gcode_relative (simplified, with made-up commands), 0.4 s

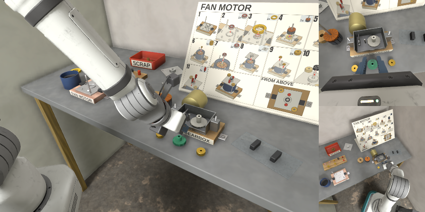R 172 -444 70, 44 -47 -76, -73 -69 1, 29. Base. Camera -285 -359 461, 82 -6 -56, -12 -99 -8

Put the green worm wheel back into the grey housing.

G91 G1 X-2.1 Y1.6 Z-5.9
